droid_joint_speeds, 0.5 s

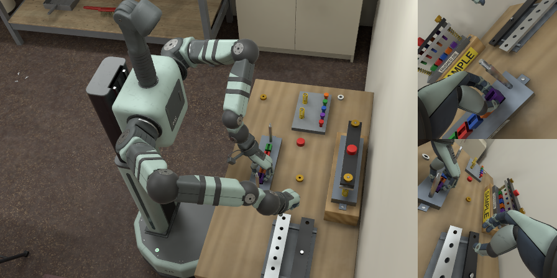R joints 128 44 35 87 23 -37 -90, 560 -242 158, -1 0 -100, 49 87 0, 36, tips 13 15 105, 20 63 105, 5 64 106, -9 34 55. L joints 112 -6 61 105 58 18 19, 438 -76 55, -11 -12 -99, -99 6 10, 18, tips 13 -24 104, 19 -55 105, 5 -54 105, -8 -36 47. Torso joints 747. Base. Camera 685 -955 1461, -27 56 -78, 95 28 -13

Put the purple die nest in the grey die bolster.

[0.00, 0.00, 0.00, 0.00, 0.00, 0.00, 0.00, 0.55, 0.000, 0.000, 0.000, 0.000, 0.000, 0.000, 0.000, 0.000, 0.000, 0.000, 0.000, 0.000, -0.02, 0.02, -0.03, 0.00, -0.03, 0.03, -0.02, 0.97, -0.001, 0.002, 0.000, 0.001, -0.002, 0.001, 0.000, 0.000, 0.000, 0.000, 0.000, 0.000, 0.000, 0.000, 0.000, 0.000]
